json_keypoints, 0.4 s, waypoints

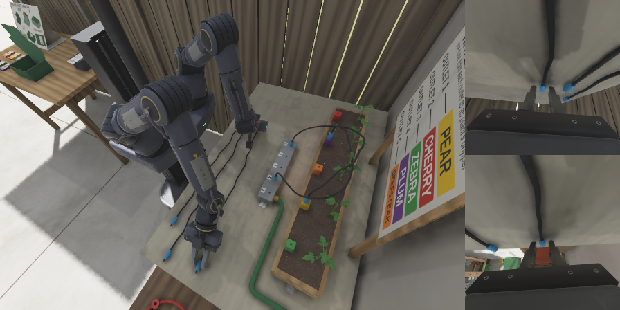R 462 -429 23, 8 -70 -71, 99 11 0, 25. L 389 200 23, -8 70 -71, -99 -12 0, 25. Base. Camera 679 -437 769, -35 46 -81, 87 48 -10
{"right": {"points": [452.0, -344.9, 108.3, 440.0, -431.6, 23.2, 484.3, -426.5, 23.4]}, "left": {"points": [399.0, 115.2, 107.6, 366.9, 196.9, 22.8, 411.2, 202.2, 22.8]}, "base": [0.0, 0.0, 0.000]}

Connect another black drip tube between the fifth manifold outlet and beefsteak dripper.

{"right": {"points": [452.8, -348.7, 99.8, 440.9, -435.4, 14.7, 485.2, -430.3, 14.9]}, "left": {"points": [397.9, 119.0, 98.7, 365.9, 200.7, 13.9, 410.2, 206.0, 14.0]}, "base": [0.0, 0.1, 0.000]}
